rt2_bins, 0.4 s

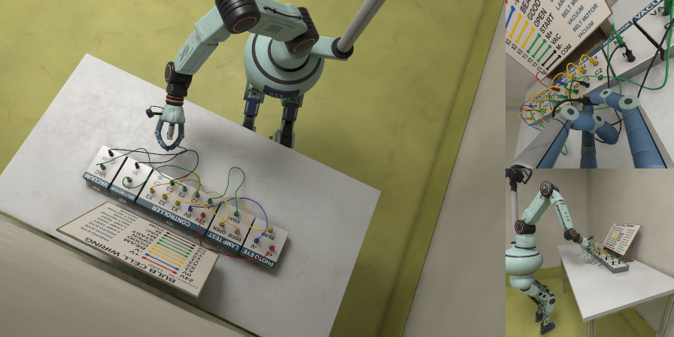R 394 -396 142, 83 -5 -55, -55 -19 -81, 17, tips 0 27 99, 11 2 142, -11 3 143. Base. Camera 889 -211 1531, -31 8 -95, -9 99 11

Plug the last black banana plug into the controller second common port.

0 142 124 121 167 123 96 251 128 128 128 128 128 128 128 128 128 128 128 128
